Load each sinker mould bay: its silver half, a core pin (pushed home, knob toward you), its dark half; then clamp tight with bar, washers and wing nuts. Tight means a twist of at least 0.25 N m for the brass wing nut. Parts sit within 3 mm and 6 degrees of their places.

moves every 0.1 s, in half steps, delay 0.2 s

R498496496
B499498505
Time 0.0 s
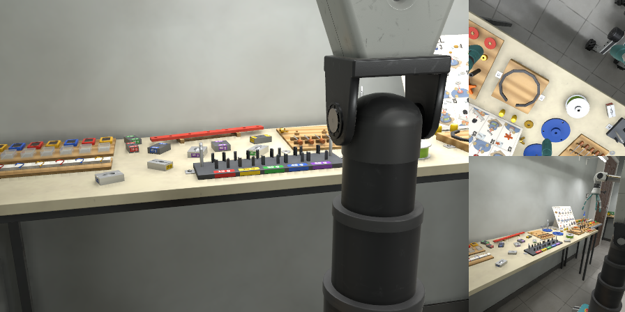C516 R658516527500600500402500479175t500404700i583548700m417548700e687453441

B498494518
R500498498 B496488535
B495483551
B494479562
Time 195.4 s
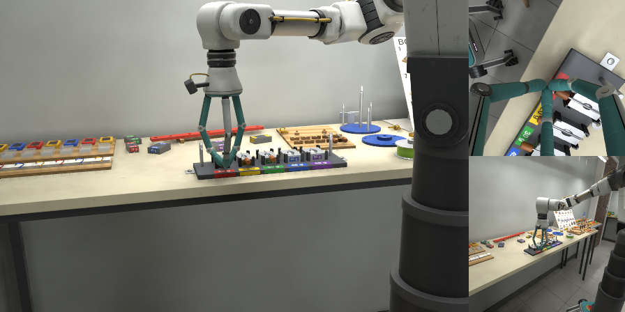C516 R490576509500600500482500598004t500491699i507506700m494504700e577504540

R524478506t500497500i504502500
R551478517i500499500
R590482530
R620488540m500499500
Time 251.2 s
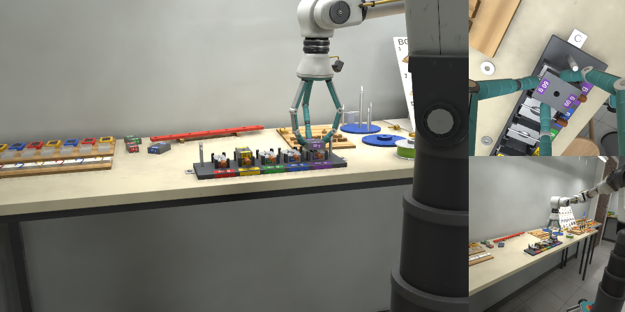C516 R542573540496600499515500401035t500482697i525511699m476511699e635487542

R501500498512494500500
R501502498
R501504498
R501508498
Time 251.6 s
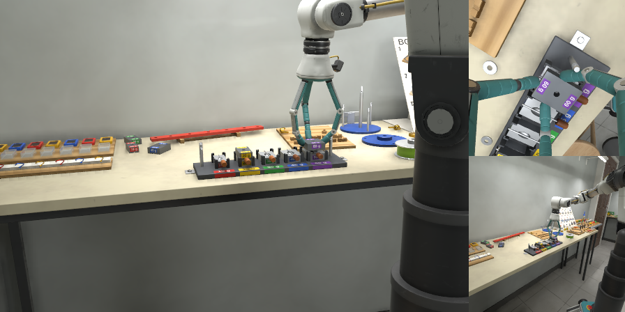C516 R541573540495600503517504402035t500483697i525512699m475511699e635487542

R501508498
R499508497
R499506497m521497495
hold
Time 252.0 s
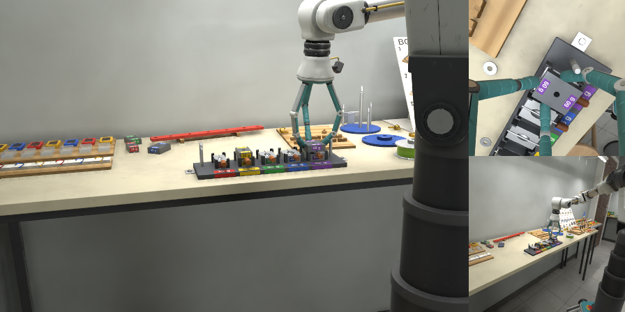C516 R542575540496600504517505402035t500483697i525512699m475511699e635488542

hold
R501496498500498500500m521498495
R501488498
R501484498
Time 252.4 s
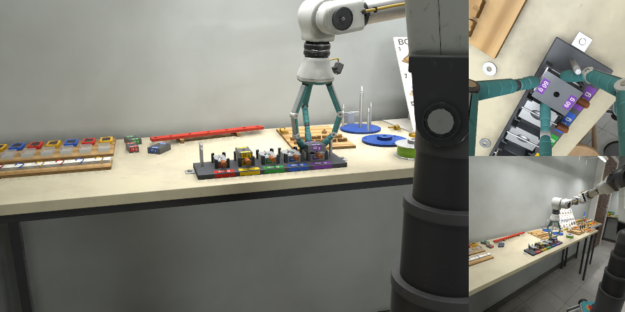C516 R541575540496600504517505402035t500483697i525512699m476511699e635488542

R499482497
hold
hold
hold
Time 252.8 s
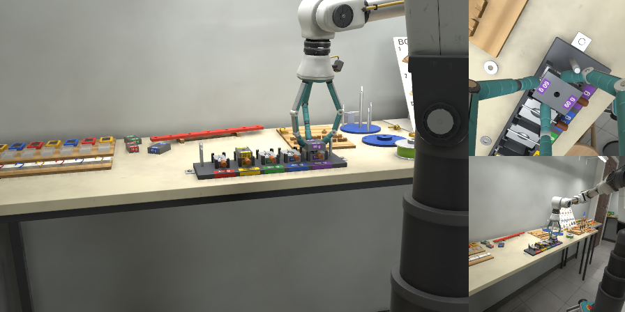C516 R541573540496600504518505402035t500483697i525512699m475512699e635487542

hold
R501496498t500500499
Rt500499500m522498494
R501498498507498500500
R502500497511496502500t500503500i482492495m518492495
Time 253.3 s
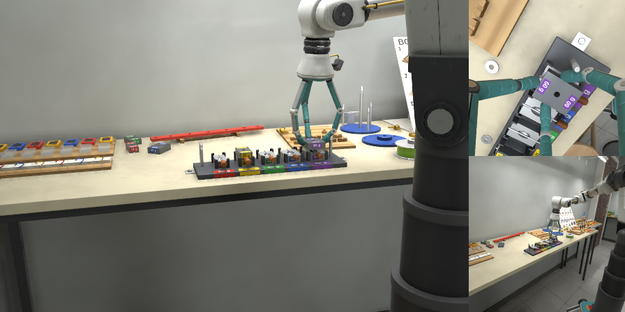C516 R541573540496600504518505402035t500483696i525512699m475512699e635487542

R502502497511496502500
R502502497
R501504498m519495495
R501508498t500503499m520496495
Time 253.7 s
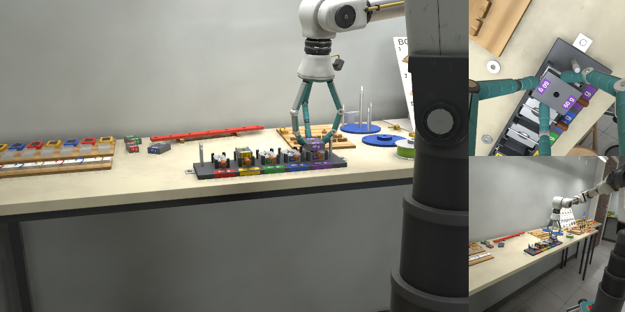C516 R541573540495599509519510402035t500483697i524512699m474509699e635487541

R501510498i484491495m520497495
R501510498
hold
Rm520497495
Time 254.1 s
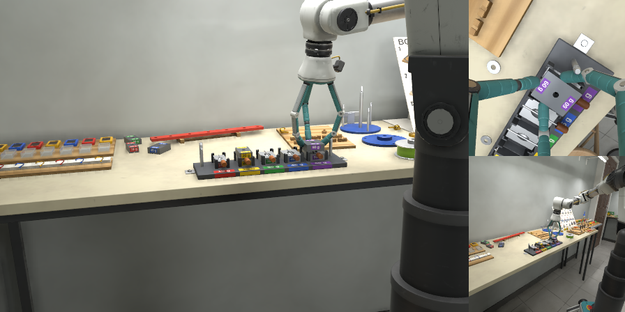C516 R542574540495599509519510402034t500484696i524512699m475509699e635488541

Rm520498495
hold
Rm521498495
Rt500501500
Rm521499495
R501496498
R501490498i483492495
R501484498m521499495
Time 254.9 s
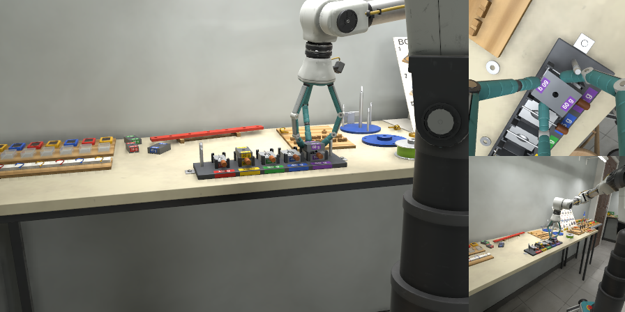C516 R541575540495599510519510402034t500484696i524512699m475510699e635488541

R500482500
hold
hold
Ri482493495
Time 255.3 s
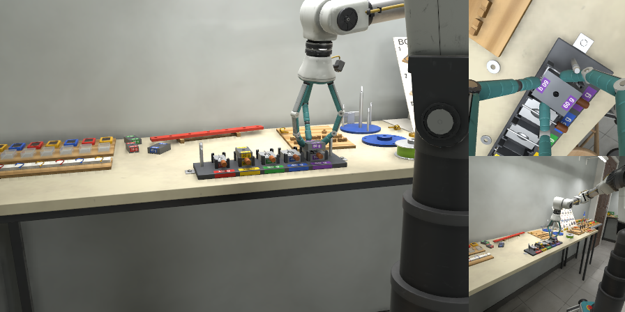C516 R541573540494599509519510402034t500484696i525512699m475511699e636487541

hold
hold
R501492498
R499488497m521499495
R496482495i481493495
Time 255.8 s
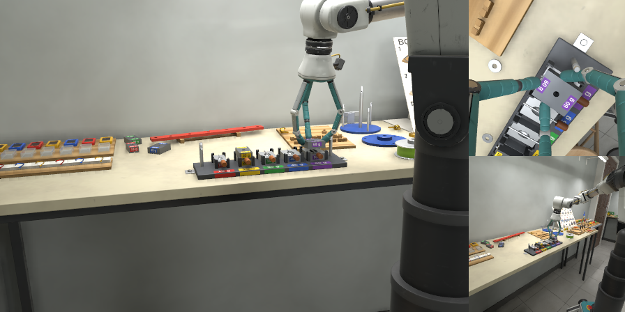C516 R541573540494599509519510402034t500484696i525512699m475511699e636487541

R496472495
R496456495i481494495m520497495
R492442497i480496495
R470444514504498501500i478498495m519494495
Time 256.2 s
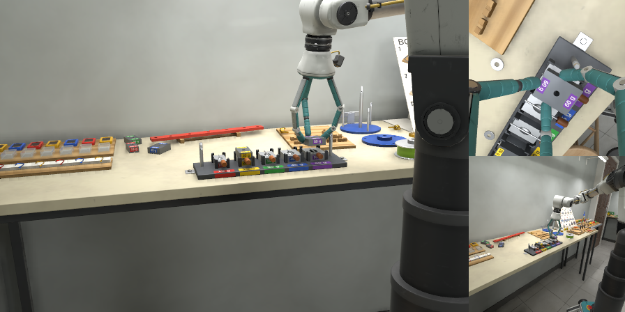C516 R541568540494599509520510402034t500484696i526509699m477513699e635487542

R443458532507498500500
R410486554509498501500i478499495e421540515
R389510568512500500500
R377530575513500502500m519495495
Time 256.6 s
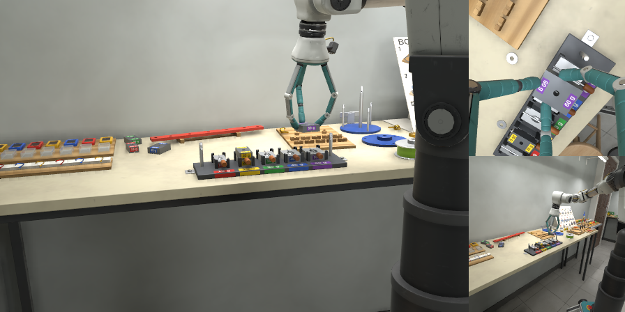C516 R534563544494599512520513403034t500484696i525510699m476512699e629489544

R377540575515500503500t500499500
R395556563513498502500
R418566549511498502500
R450572529i478497494
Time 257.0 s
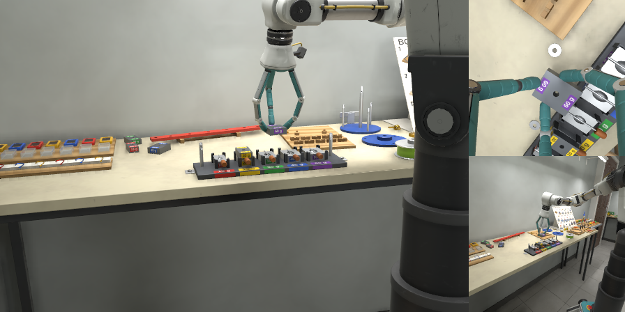C516 R516568556494598518520519404035t500484696i525511699m475511699e612498544

R474564514
R491544503503500502500i479497495
hold
R499508497
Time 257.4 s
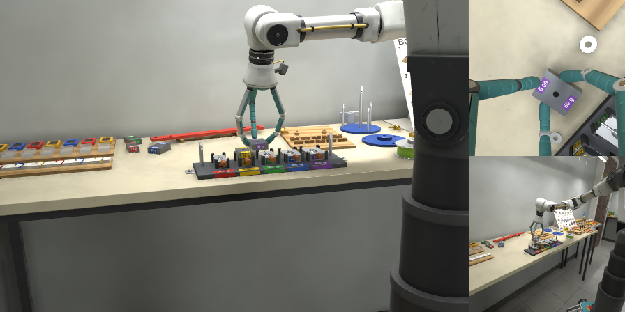C516 R509579561493598520521521405035t500483696i524512699m475511699e606503543

Ri479497494
hold
hold
R500500500497500501500i479498495
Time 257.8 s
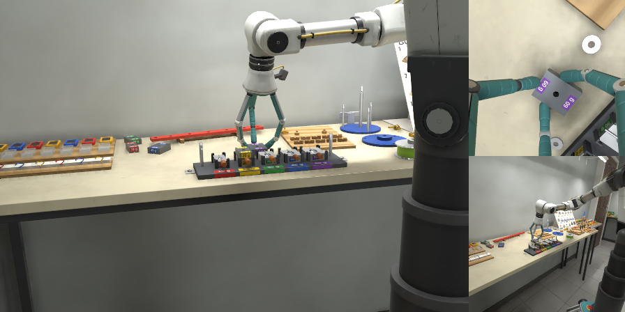C516 R509580561493597521521522405035t500483696i524512699m475511699e606504542

R500504500494502498500
R500506500
R498506499
Ri480496494
Rt500502500i483491495m518494495
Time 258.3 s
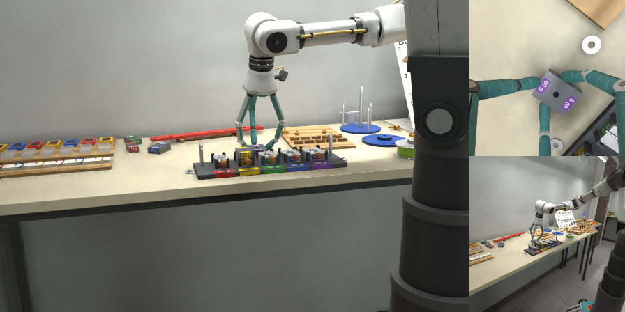C516 R509581561493598519520520404035t500483696i524513699m475510699e605504542

hold
Rt500502499i482493495
Rt500503499i481496495
hold
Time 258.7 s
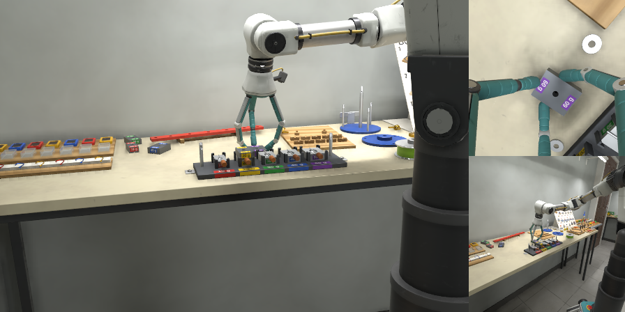C516 R509582561493598518520519404034t500483697i525510699m475510699e605504542

Rt500502500i486497497m513496497
Rt500501500i495499499m505499499
Rt500499500i501500500m500501500
Rt500499500i501500500m499501500
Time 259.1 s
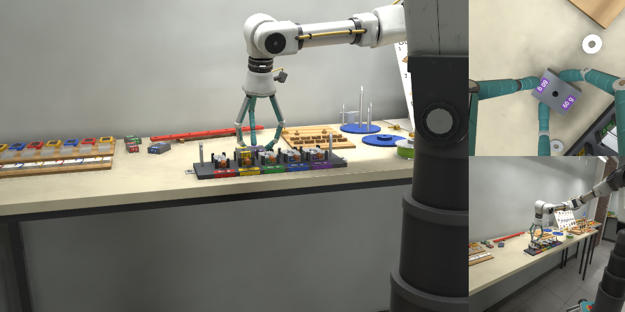C516 R509582561493598518520519404035t500483697i525510699m475509699e605504542

Rt500498500i502500500m499501500
Rt500497500i502501500m498501500
Rt500492501i504504500m496504500
Rt500488502i504505500m496506500
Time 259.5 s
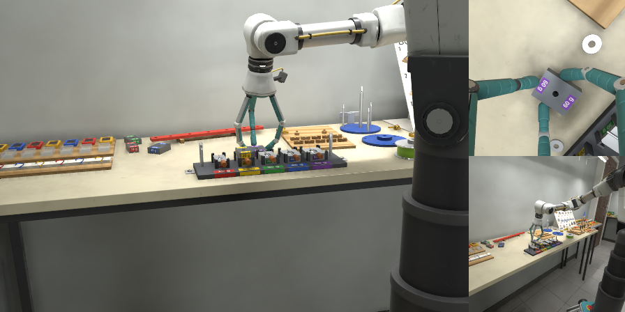C516 R509582561493598518520519404039t500481697i527511699m473510699e605504542

Rt500489502i502504500m498505500
Rt500493501i500503500m500503500
hold
Rt500498500
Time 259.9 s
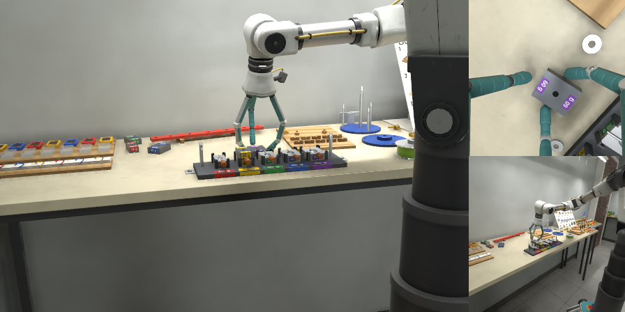C516 R509582561494598518520519404055t500468699i531516699m469516699e605504542

hold
Rt500499501
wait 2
R502500494479502491500
R500500488463504488500
R498498489463504488500
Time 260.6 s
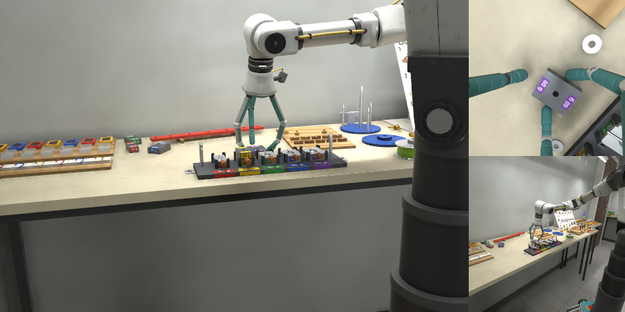C516 R509582561494598517520518404057t500465700i530517699m470517699e605504542

R498498489474502493500
R500496493
hold
hold
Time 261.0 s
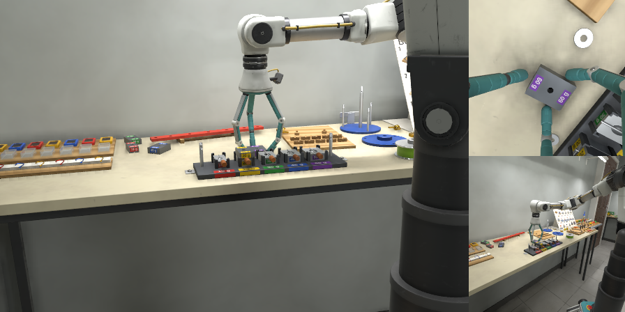C516 R509582558500600501519501402057t500465700i530517699m470517699e600503543

hold
Rt500507500i495497501m505497501
Ri497498502m503498502
Rt500506500i497498502m504498502
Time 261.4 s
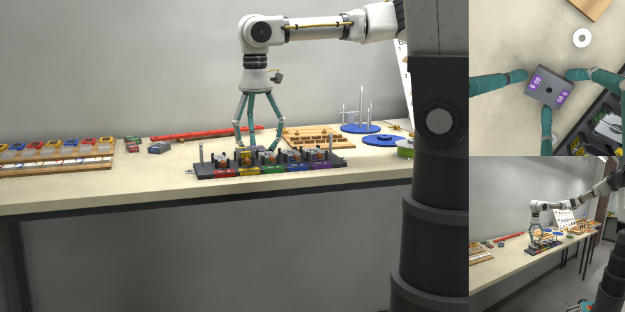C516 R510582558500600500519500402054t500467700i529516700m471516700e600503543

Rt500504499i496498501m504498501
Ri495498500m505497500
Rt500503499i494498500m506497500
Rt500503500i494498500m507498500
Rt500504500
hold
Ri494498499
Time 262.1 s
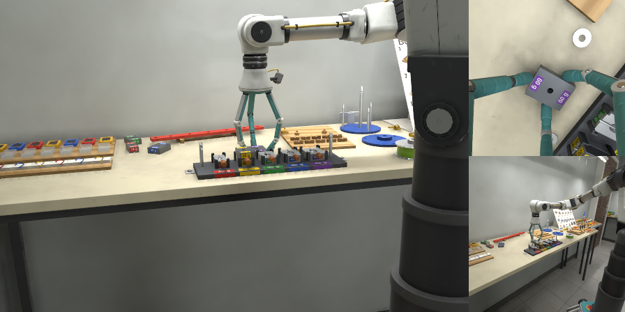C516 R510582558500600500519500402044t500473700i526514702m474514703e600503543

Rm506497499
hold
hold
R499472497
R503442495
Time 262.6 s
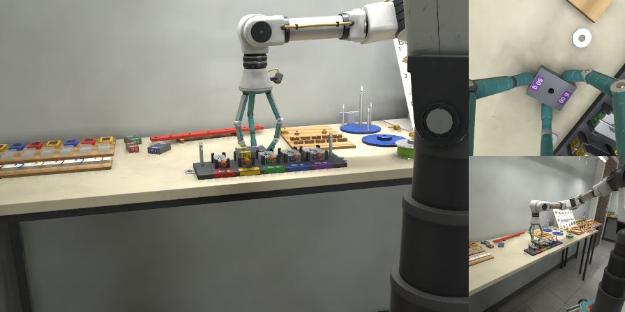C516 R510582558500600500519500402044t500474700i526515703m475514703e600503543

R523412484
R550398468
R584408445
R614426426
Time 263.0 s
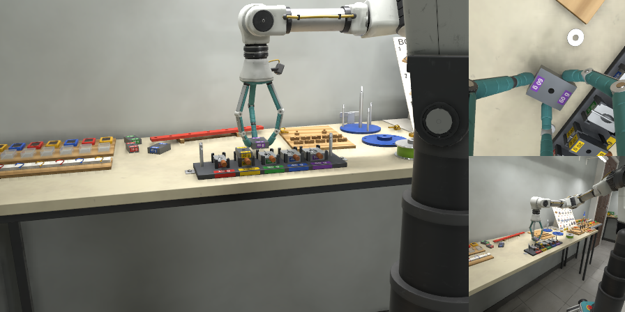C516 R513570556499600500519500402044t500474700i526515703m475514703e604499545

R637446415
R641462411498502499500
R619496423
R587530440
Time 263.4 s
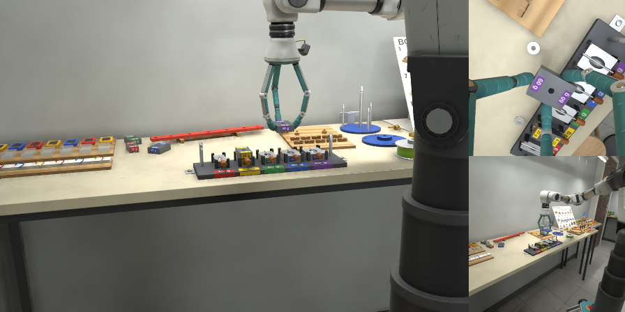C516 R533562544499600501518501402044t500474700i526515703m475514703e623491545

R551556462
R525562480
R508546491
hold
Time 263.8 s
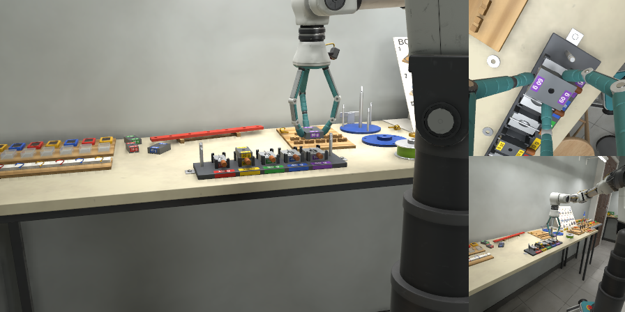C516 R542569538500600500518500402044t500474700i526515703m475514703e633487543

R502508497
hold
hold
hold
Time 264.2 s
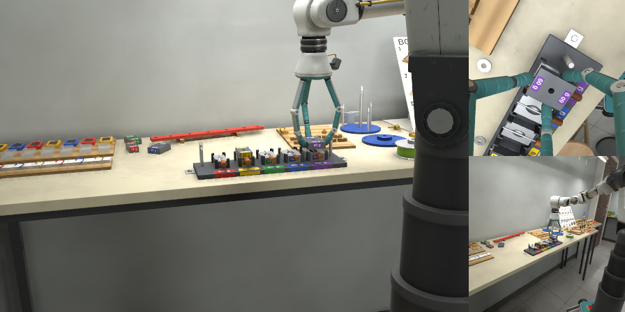C516 R542572538500600500518500402044t500474700i526515703m475514703e633489542

R499500497498500499500
R500502500
R500504500497498501500
R500504500
R501506498
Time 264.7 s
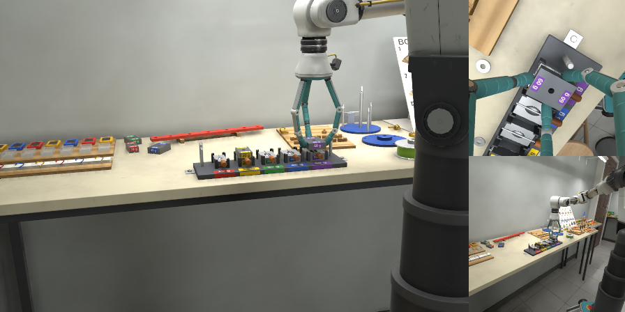C516 R542573538500600499518499402044t500474700i526515703m475514703e633489542

R501506496500500500500
R501508496
R499508497
hold
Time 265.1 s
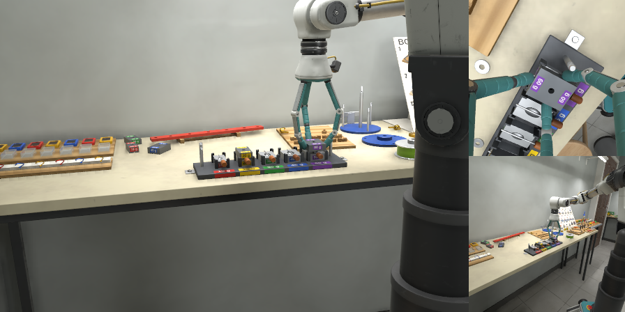C516 R542574538500600498519498402044t500474700i526515703m475514703e633489542

hold
hold
Rt500499500i495498499m505498499
Ri498499500m502499500
Ri501500500m499500500
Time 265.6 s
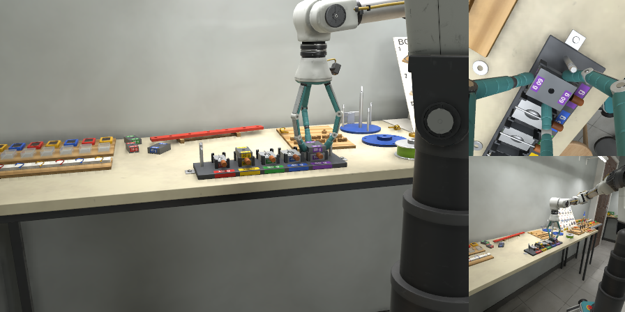C516 R542575538500600498519498402046t500473700i527515703m474514703e633489542

Rt500499500i501501500m499501500
Rt500498500i502501500m498502500
Rt500497500i502502500m498502500
Rt500495500i505503499m495503499
R501498496t500495500i503502498m496502498
Rt500498500i500500498m499501498
Ri498499498m502499498
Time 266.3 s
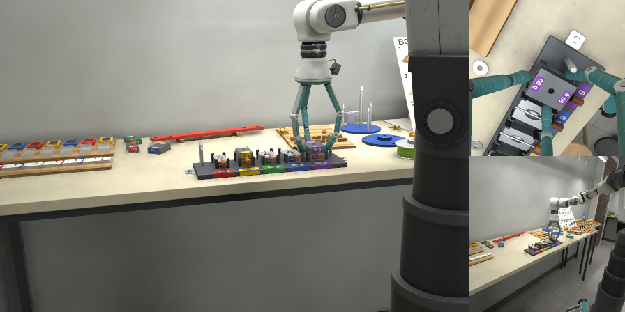C516 R542575538500600498519498402056t500468700i531518702m469517702e633489542

Ri498499499
hold
R499496497i499500500
R499494497m501500500
R499490497
R499484497
R501478498
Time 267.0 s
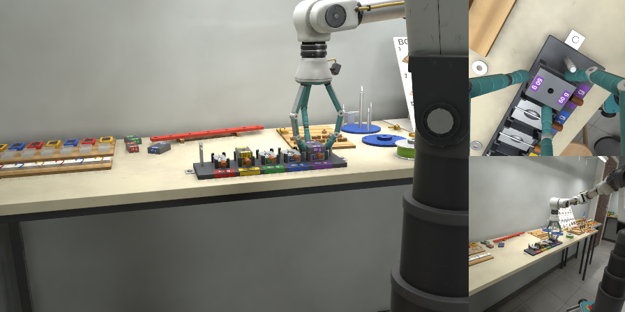C516 R542575538500600498519498402053t500467700i528517700m472516700e633489542

R501470498
R501460498
R499448497
R499436497
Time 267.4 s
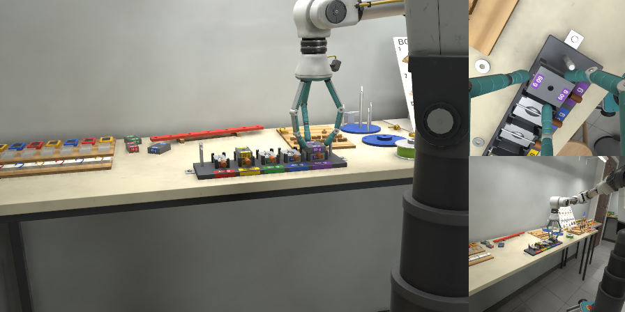C516 R542572538500600498519499402053t500467700i528517700m472516700e633488542

R499428497
R499430497
R501450496
R501470496
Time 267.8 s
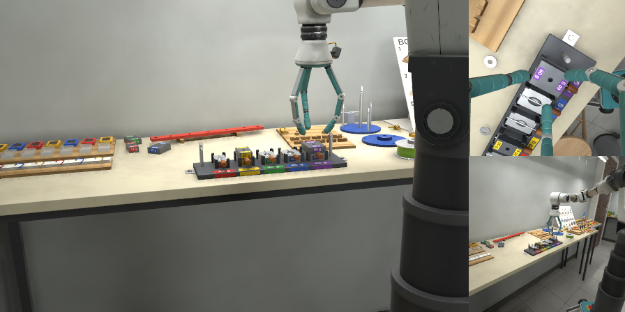C516 R542562538500600499518499402053t500467700i528517700m472516700e634484543

hold
hold
hold
hold
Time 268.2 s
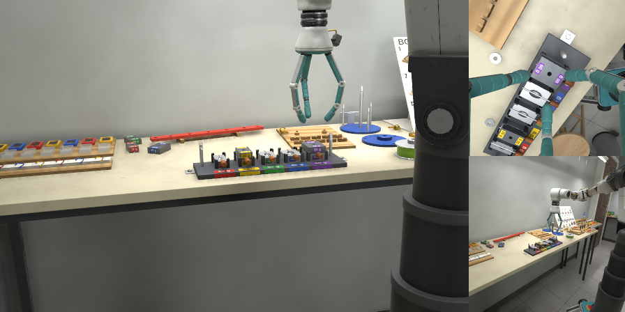C516 R542558538500600498519498402053t500467700i528517700m472516700e634483543

B501499503
B503494513
B506488528
B510481544
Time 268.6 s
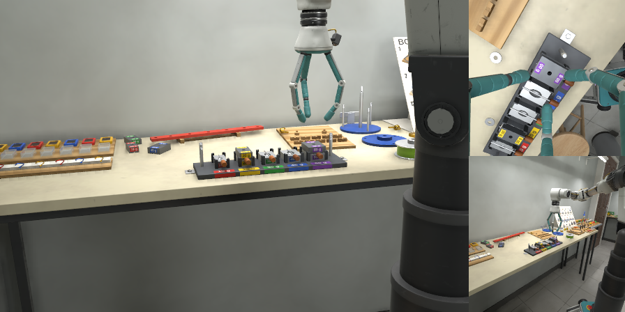C516 R539558538500600499521499402053t500467700i528517700m472516700e632483545

R502500504 B514475556
B516471566
B518469572
B519468576
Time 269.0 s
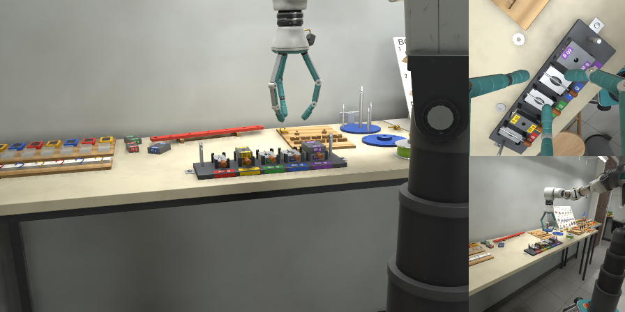C516 R524558543500600498534498406053t500467700i528517700m472516700e614483563

B519468576
B518470573
B517473566
B514477556
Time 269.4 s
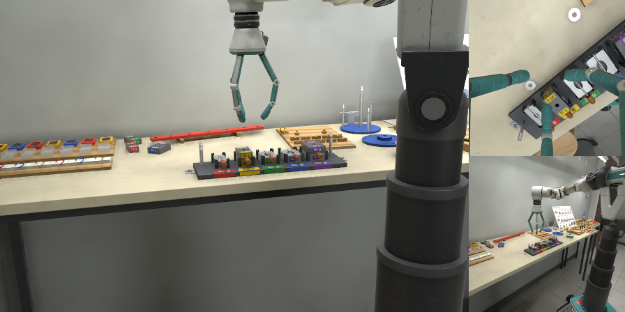C516 R496558546501600498556498417053t500467700i528517700m472516700e582483584

B510482544
B507487530
B503494515
hold
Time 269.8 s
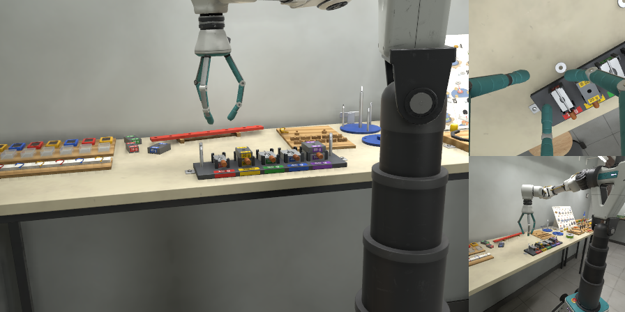C516 R483558544501600498565498424053t500467700i528517700m472516700e560483593

hold
hold
hold
hold
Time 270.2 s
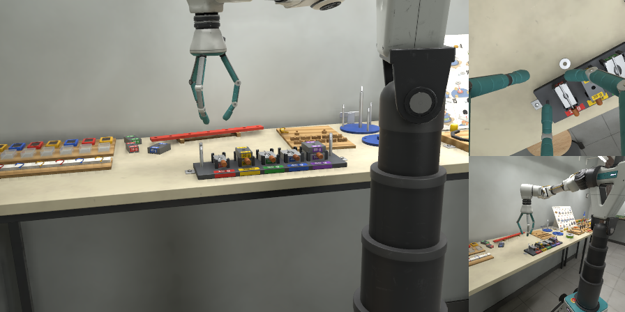C516 R483558543501600499565499424053t500467700i528517700m472516700e559484593

hold
hold
hold
hold
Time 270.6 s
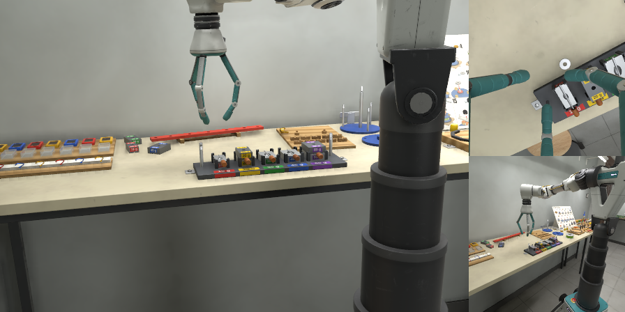C516 R483558544501600498565498424053t500467700i528517700m472516700e559483594

R477502512500504500500t500503500i498499500m502499500
R450508530500508500500t500505499i494496499m506496499
R412516552500512500500t500516496i480488494m520488494
R384520568503516501500t500501500i499499500m501499500
R366524580503518501500
